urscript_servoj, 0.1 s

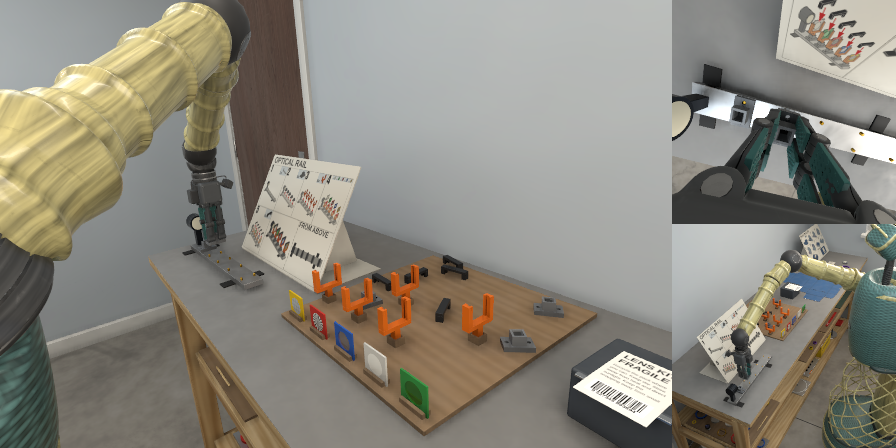R joints 118 -12 46 73 -41 -59 83, 762 260 944, -1 -1 -100, -41 -91 1, 21. Torso joints 639. Base. Camera -7 -617 1284, 81 50 -30, 50 -86 -8
servoj([2.0632, -0.2046, 0.8041, 1.2815, -0.7226, -1.0348, 1.4557])
rq_move(206)
set_torso([0.639])
set_base([0.000, 0.000, 0.0000])

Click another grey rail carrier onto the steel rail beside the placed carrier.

servoj([2.0568, -0.2082, 0.8052, 1.2749, -0.7293, -1.0307, 1.4574])
rq_move(252)
set_torso([0.638])
set_base([0.000, 0.000, -0.0001])
